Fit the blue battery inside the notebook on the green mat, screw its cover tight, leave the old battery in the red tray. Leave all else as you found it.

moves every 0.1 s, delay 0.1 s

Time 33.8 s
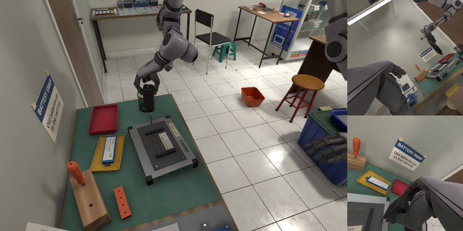C541 R469611416499600500400499509036t514521624i523571625m505571625r488543556l472540551e489565496 L609623344432573492573568508096t515512623i526395624m505394625r484394622l460398603e643563413

hold
hold
hold
hold
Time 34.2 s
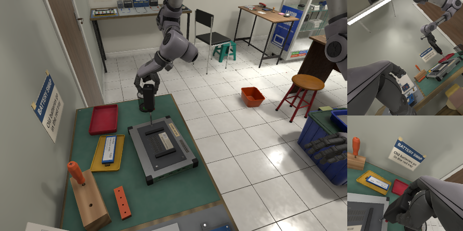C541 R469611417499600500400499509036t514521624i523571625m505571625r488543556l472540551e489565496 L609623344432573492573568508096t515512623i526395624m505394625r484394622l460398603e643563413

R501507502
hold
hold
hold
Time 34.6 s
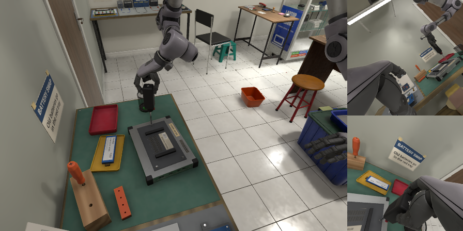C541 R469611417499600500400499509036t514521624i523571625m505571625r488543556l472540551e488564496 L609623344432573492573568508096t515512623i526395624m505394625r484394622l460398603e643563413

hold
hold
hold
hold
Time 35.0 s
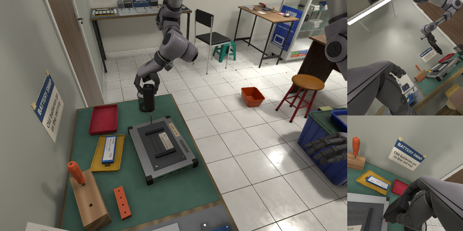C541 R469611417499600500400499509036t514521624i523571625m505571625r488543556l472540551e488564496 L609623344432573492573568508096t515512623i526395624m505394625r484394622l460398603e643563413

hold
hold
hold
R502506501
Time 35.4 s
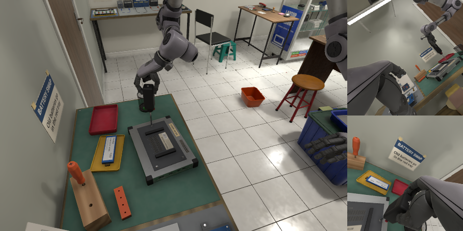C541 R469611417499600500400499509036t514521624i523571625m505571625r488543556l472540551e488564496 L609623344432573492573568509096t515512623i526395624m505394625r484394622l460398603e643563413

R501503501
R500499500500500500500
R500496500
R500493499
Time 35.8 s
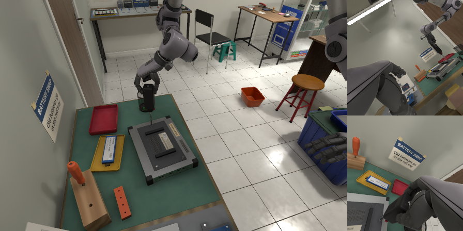C541 R469610417499600500400499509036t514521624i523571625m505572625r488543556l472540551e488564496 L610623345432573492573568509096t515512623i526395624m505394625r484394622l460398603e643563413

R499487496500499500500
R497484491500498500500
R493487476500495500500
R489492461500492500500
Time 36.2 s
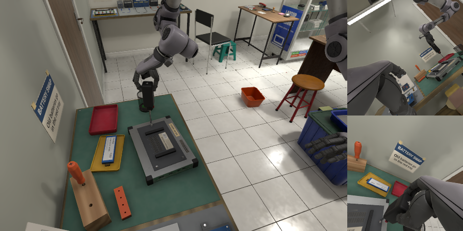C541 R468605412499600500400499505036t514521624i523571625m505572625r488543556l472540551e483565492 L610623345432573492573568509096t515512623i526395624m505394625r484394622l460398603e643563413

R486493450500490500500
R485493447500489500500
R485494447500488500500
R485494447500489500500
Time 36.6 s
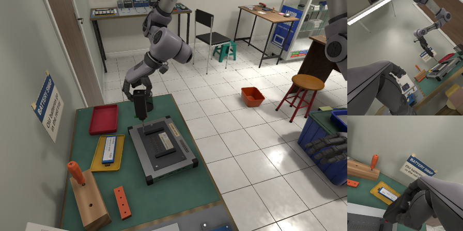C541 R462603390499600501401499489036t514521624i523571625m505572625r488543556l472540551e472568473 L610623345432573492573568509096t515512623i526395624m505394625r484394622l460398603e643563413

R485494446500489500500
R486494447500489500500
R486494448500488500500
R485494447499488500500
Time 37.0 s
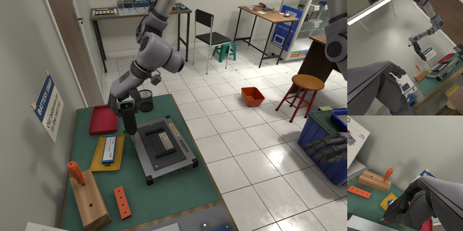C541 R455601367500600502404500473036t514521624i523571625m505572625r488543556l472540551e469569454 L610623345432573492573568509096t515512623i526395624m505394625r484394622l460398603e643563413

R485493448499489500500
R486494448499489500500
R486494447499489500500
R484495447499489500500
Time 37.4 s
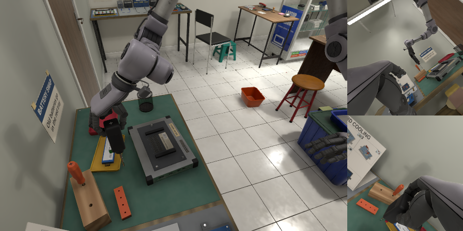C541 R449599345500600501410500457036t514521624i523571625m505572625r488543556l472540551e471568436 L610623345432573492573568509096t515512623i526395624m505394625r484394622l460398603e643563413

R479496449499490500500
R473497452499492501500
R467499461500495501500
R465501469
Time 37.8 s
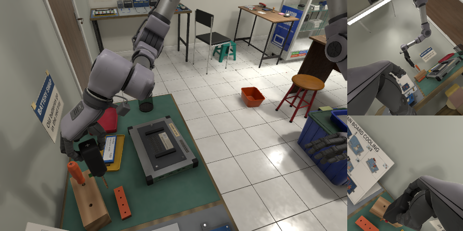C541 R438598325500600502415501447036t514521624i523571625m505572625r488543556l472540551e472563418 L610623344432573492573568509096t515512623i526395624m505394625r484394622l460398603e643563413

R470502478499499501500
R480501487
R490501495
R496500498
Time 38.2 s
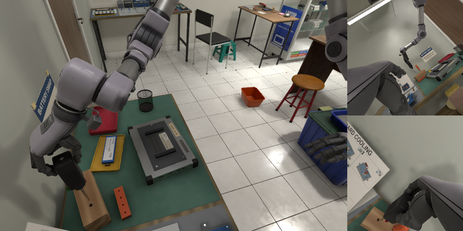C541 R428598319500600501416500446036t514521624i523571625m505572625r488543556l472540551e472559411 L610623345432573492573568509096t515512623i526395624m505394625r484394622l460398603e643563413

hold
hold
R502504499
R503508499
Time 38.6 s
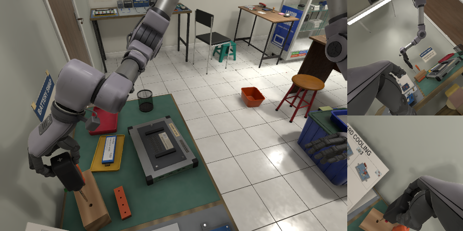C541 R428599318499600501416500446036t514521624i523571625m505572625r488543556l472540551e473559410 L609623345432573492573568509096t515512623i526395624m505394625r484394622l460398603e643563413

R504510499
R502511499
R501510499499500499500
R500510499
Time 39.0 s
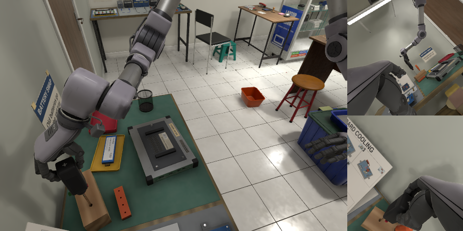C541 R429604318500600500416500446036t514521624i523571625m505572625r488543556l472540551e474560410 L610623345432573492573568509096t515512623i526395624m505394625r484394622l460398603e643563413

R500513499
R500517499
R501526502
R501530502
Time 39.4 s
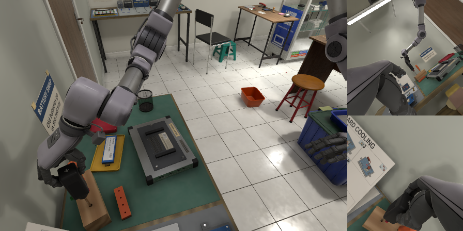C541 R429612318500600500416500446036t514521624i523571625m505572625r488543556l472540551e477561409 L610623345432573492573568509096t515512623i526395624m505394625r484394622l460398603e643563413

R500522499
R500516498
R500510500
hold
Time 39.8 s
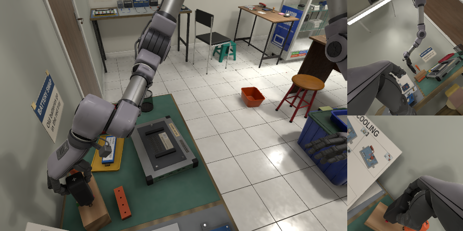C541 R429620318500600500416500446036t514521624i523571625m505572625r488543556l472540551e479561407 L610623345432573492573568509096t515512623i526395624m505394625r484394622l460398603e643563413

hold
hold
hold
hold
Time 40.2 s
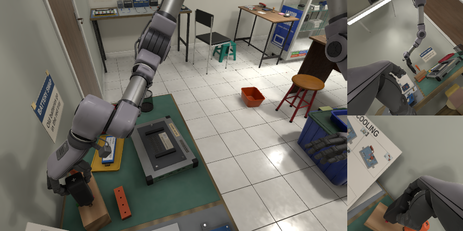C541 R429620318500600500416500446036t514521624i523571625m505572625r488543556l472540551e479561407 L609623344432573492573568509096t515512623i526395624m505394625r484394622l460398603e643563413

hold
R500501500t502523494i499489497m500489496
R500500500t500499500i500499500m500499500
Ri500501500m500501500
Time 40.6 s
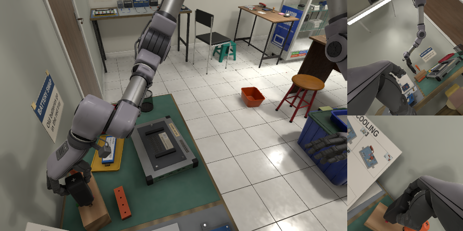C541 R429620318500600500416500446037t514520624i523572625m505572625r488543556l472540551e479561407 L609623344432573492573568509096t515512623i526395624m505394625r484394622l460398603e643563413

R500500500
Rt500501500i500501500m500501500
Ri500501500m500501500
Rt500496500i500505500m500505500
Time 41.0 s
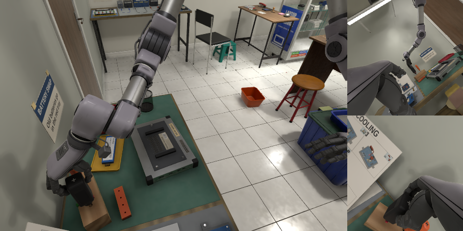C541 R429620318500600500416500446041t514518624i523573625m505574625r488543556l472540551e479561407 L609623345432573492573568509096t515512623i526395624m505394625r484394622l460398603e643563413

R500499500t500492499i501509500m500509500r500498505l500499504
R500498500t501491499i501511500m500510500r500497506
R500497500t501495500i501507500r500498508l500499505
R500490500i500502500m500502500l500499504
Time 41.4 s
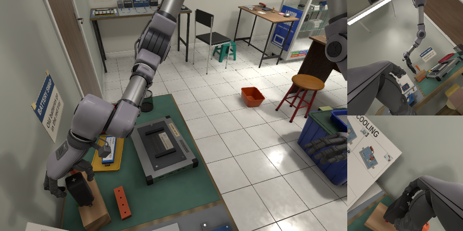C541 R429619318500600500416500446060t515509624i524584625m505584625r489540562l473539555e479561407 L610623345432573492573568509096t515512623i526395624m505394625r484394622l460398603e643563413

R501481501i500499500r500500504l500499504
R504469503499498501500t500501500
R509462506498496502500l500499501
R522474515496492505500
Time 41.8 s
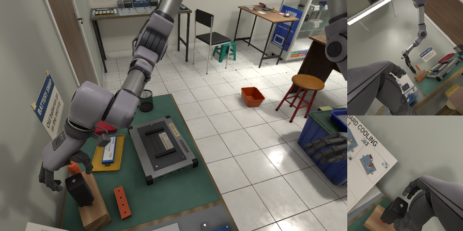C541 R431607319498600498417497444059t515510624i524584625m505584625r489540566l473538559e475562413 L609623345432573492573568509096t515512623i526395624m505394625r484394622l460398603e643563413

R535490524495487508500
R541504530496483508500
R538508529497482507500t500502500i500498500m500498500
R533510528499482506500t500506500i499495500m500495500
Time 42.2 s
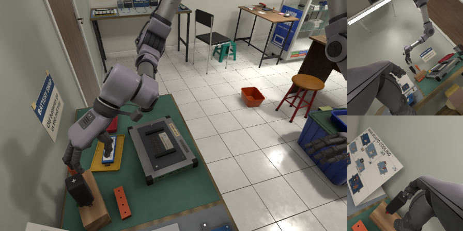C541 R446605329488599491432485428058t515510624i524583625m505583625r489540566l473537559e474570433 L610623345432573492573568509096t515512623i526395624m505394625r484394622l460398603e643563413

R530514529501481505500t500509500i499492500m500492500
R527516528503482505500t500511500i499490500m500490500
R526517527504482506500t500503500i500499500m500499500
R526517527503482506500t501516497i499492499m500493498r500500498l500500499
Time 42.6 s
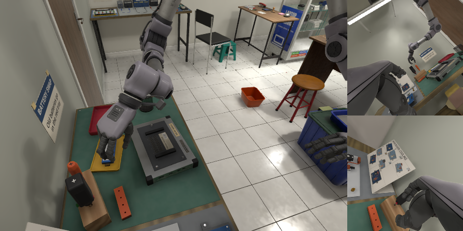C541 R458611341481598490456482412039t515520624i523574625m505574625r489540566l473537559e476573450 L609623345432573492573568509096t515512623i526395624m505394625r484394622l460398603e643563413

R525517527503482506500t500499500i500498500m500498500r500500501l500500501
R525516527502482506500t500501500i500496500m500496500r500500501l500500501
R525516527502482506500t500505500i500496500m500497500r500500501l500501500
R525517528501482506500t502522494i499489497m500490497r500500497l500500498
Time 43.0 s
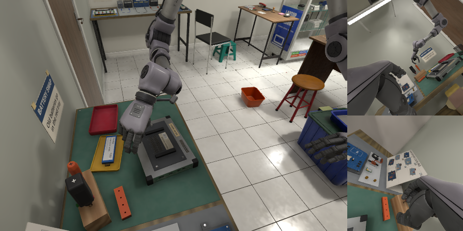C541 R468618353475596487482482403030t515525624i523570625m505571625r489540566l473538560e480574464 L610623345432573492573568509096t515512623i526395624m505394625r484394622l460398603e643563413

R525517528501482506500t500499501i500501500m500499501r500499500l500499500
R525516528500482506500t499491502i500504501r500500501l500500501
R525516528500482507500l500500501
R525517528499482507500m500502500
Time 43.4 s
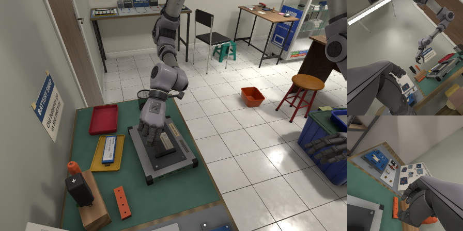C541 R479625365469593480510483402029t515525624i522570625m505569626r489540566l473537560e487573478 L609623345432573492573568509096t515512623i526395624m505394625r484394622l460398603e643563413

R524516527499483506500
R523516527499483506500
R522515525498484505500
R517512519498488504500
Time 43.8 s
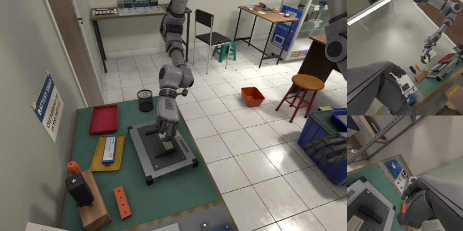C541 R488631374466590472533483407031t515524624i523570625m505570625r489540566l473537560e493571487 L609623345432573492573568509096t515512623i526395624m505394625r484394622l460398603e643563413

R511508513499492502500
R505504506500496501500
hold
hold
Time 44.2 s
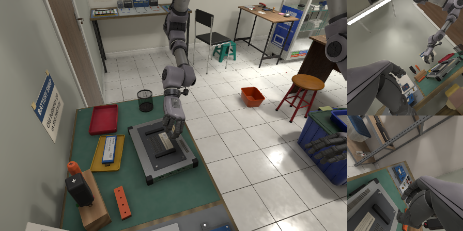C541 R492634379466588467543483411031t515524624i523570625m505570625r489540566l473537560e497570492 L610623345432573492573568509096t515512623i526395624m505394625r484394622l460398603e643563413

hold
R500502500 L500503500e500502500
R500508500e499508500 L500509500e500509500
R500516500e499516500 L500515500e500516501
R500518500e499518500 L500518500e500520501
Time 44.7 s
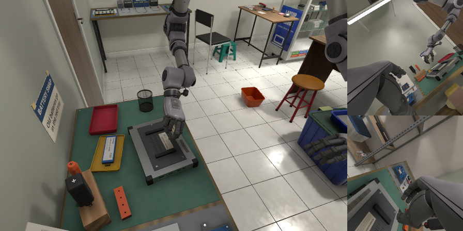C541 R492636379467588467543483411031t515524624i523570625m505570625r489540566l473537560e497573492 L610625345432573492573568509096t515512623i526395624m505394625r484394622l460398603e643566413

R500515500e499516500 L500515500e500517501
R500507500e499508500 L500507500e500508500
L500502500e500501500
Le500499499
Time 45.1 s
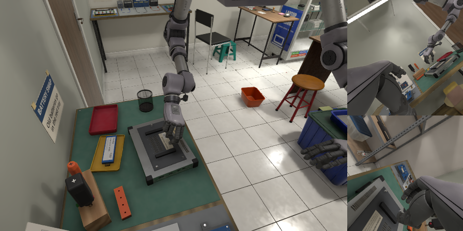C541 R492641379467588467543483411031t515524624i523570625m505570625r489540566l473537560e497577492 L609630345432573492573568508096t515512623i526395624m505394625r484394622l460398603e643571413

hold
hold
R498502499502500498500
R497505497505500495500
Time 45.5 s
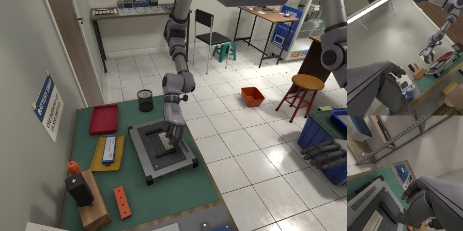C541 R492642379468589468543484411031t515524624i523570625m505570625r489540566l473537560e496577492 L610630345432573492573568509096t515512623i526395624m505394625r484394622l460398603e643571413

R495508495508500492500
R494510493511500490500
R492512493513500488500
R492513492514500487500
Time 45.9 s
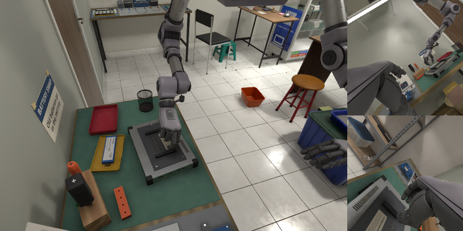C541 R490646377481596482541491409031t515524624i523570625m505570625r489540566l473537560e487578484 L610630345432573492573568509096t515512623i526395624m505394625r484394622l460398603e643571413

R492513492514500487500
R493513493513500488500
R495514495509500491500
R497516497506500495500
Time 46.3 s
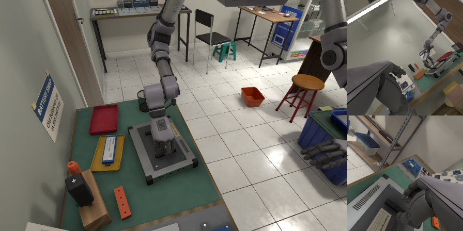C541 R487652374497600499540500408031t515524624i523570625m505570625r489540566l473537560e477578473 L609630344432573492573568509096t515512623i526395624m505394625r484394622l460398603e643571413

R500516500
R500513501501500499500
R500508502
hold
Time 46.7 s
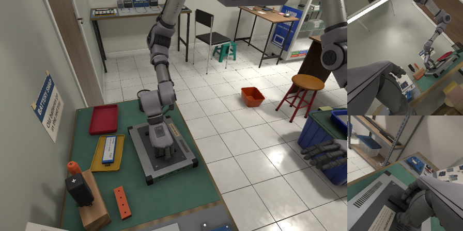C541 R487657374500600502540501409031t515524624i522569625m505570625r489540566l473537560e478579470 L609630345432573492573568509096t515512623i526395624m505394625r484394622l460398603e643571413

hold
Rt500503500i500499500m500499500
Rt500506500i500496500m500496500
hold
Rt500505500m500496500
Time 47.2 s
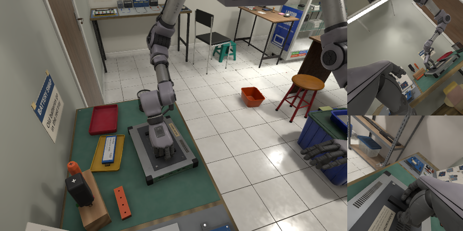C541 R487657374500600501540501409026t515527624i522568625m505567625r489540566l473537560e478579471 L609630344432573492573568509096t515512623i526395624m505394625r484394622l460398603e643571413

Rt500505500i500496500m500496500
Ri500496500m500496500
Rt500505500i500495500m500496500
Rt500506500i500495500m500496500
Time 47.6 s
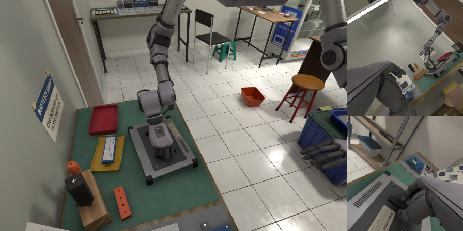C541 R487657374500600502540502409016t515532625i522564625m505562625r489540566l473537560e478579470 L609630344432573492573568508096t515512623i526395624m505394625r484394622l460398603e643571413

Rt500505500i500495500m500496500
Rt500506499i500495500m500495500
Rt500507499i500499500m500501500
Rt501509498i500497499m500497499r500500499
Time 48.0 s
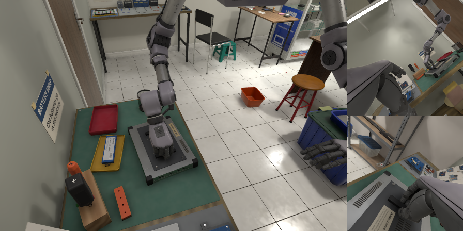C541 R487657374500600502540502409011t515534625i522560626m505560626r489540566l473537560e478579470 L609630344432573492573568508096t515512623i526395624m505394625r484394622l460398603e643571413

Rt502520493i499491497m500492496r500500497l500500498
Rt504530487i499485494m500485493
Rt504532485i499484493m500485492r500500497l500500497
Ri499484493m500484492r500500497
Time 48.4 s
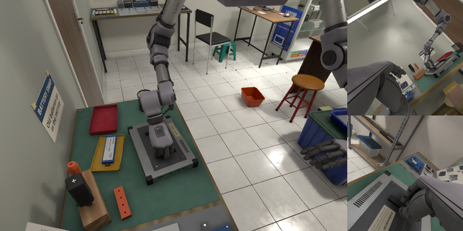C541 R487657375500600502540502409008t515536625i522559625m505559625r489540563l473537557e478579471 L609630345432573492573568509096t515512623i526395624m505394625r484394622l460398603e643571413

Rr500500497l500500498
Rr500500497l500500498
hold
Rr500501497l500501498
R500500500
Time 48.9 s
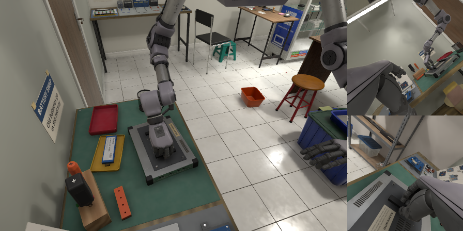C541 R487657375500600502540502409008t515536625i522559625m505559625r489540559l473537555e478579471 L609630345432573492573568509096t515512623i526395624m505394625r484394622l460398603e643571413

R500497500501500501500i499484494r500501498l500501498
R500494500502500501500
R500492499502500500500r500501499l500501498
R500490499
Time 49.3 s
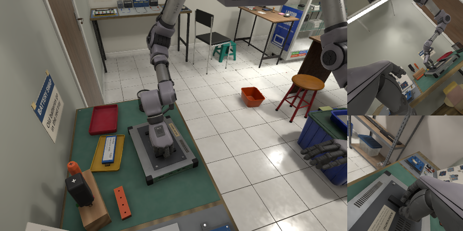C541 R487656375499600504540504409008t515536625i522559625m505559625r488541557l473539552e478579470 L610630345432573492573568509096t515512623i526395624m505394625r484394622l460398603e643571413

R500489500
R500492500
hold
hold
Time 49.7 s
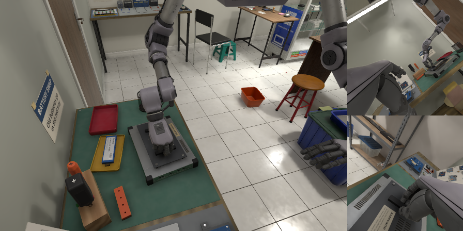C541 R487652375499600504540504409008t515536625i522559625m505559625r488542556l472539551e476578471 L609630345432573492573568509096t515512623i526395624m505394625r484394622l460398603e643571413

R500500500
hold
R500500500501500501500
R500498499501501501500
R501496496500504500500
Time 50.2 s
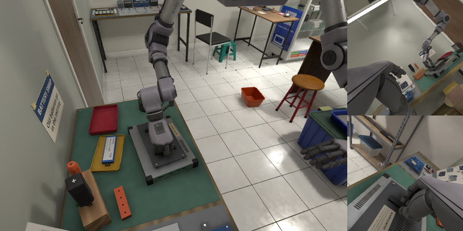C541 R487652374499600505540505408008t515536625i522559625m505559625r488542556l472539551e476578471 L610630345432573492573568509096t515512623i526395624m505394625r484394622l460398603e643571413

R501496493500508500500
R502498489500512500500
R502499485500516500500
R503500483500518500500
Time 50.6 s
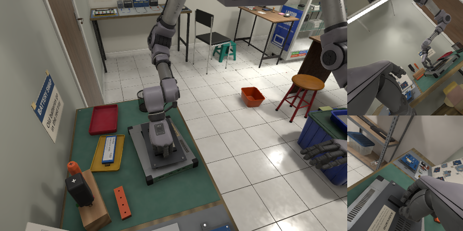C541 R488651370500600505524504403008t515536625i522559625m505559625r488542556l472539551e481581469 L609630345432573492573568509096t515512623i526395624m505394625r484394622l460398603e643571413

R503500483501518500500
R503500483501518501500
R503499482500519501500
R503500483500519500500
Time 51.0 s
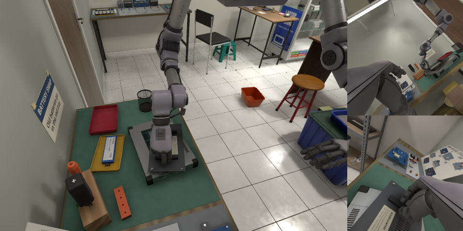C541 R489651363501600505496505400008t515536625i522559625m505559625r488542556l472539551e492585464 L609630345432573492573568509096t515512623i526395624m505394625r484394622l460398603e643571413

R503500483500518500500
R503499482500518501500
R503499482500518501500
R503500483500519500500
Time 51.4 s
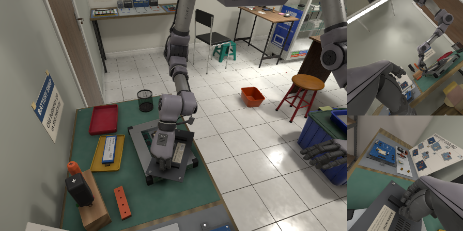C541 R490651355502600504469505405008t515536625i522559625m505559625r488542556l472539551e500588456 L610630345432573492573568509096t515512623i526395624m505394625r484394622l460398603e643571413

R503500484500519500500
R503499483500519500500
R503499482501518500500
R503500482501518500500
